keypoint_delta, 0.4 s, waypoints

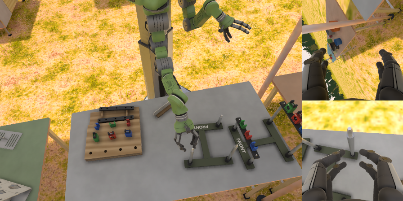R 102 976 401, 18 78 -59, -96 1 -27, 34, tips 19 -25 146, 18 25 146, -18 25 147, -18 -25 146. L 478 856 1082, 72 63 -28, -48 75 45, 126, tips 18 74 147, 18 -74 147, -18 -74 147, -18 74 147. Base. Camera 1139, -7 81 58, 100 9 0

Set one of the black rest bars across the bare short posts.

R448518510516512533514511513t500500500i500501500m500500500r500500500 L500500500 B500500500
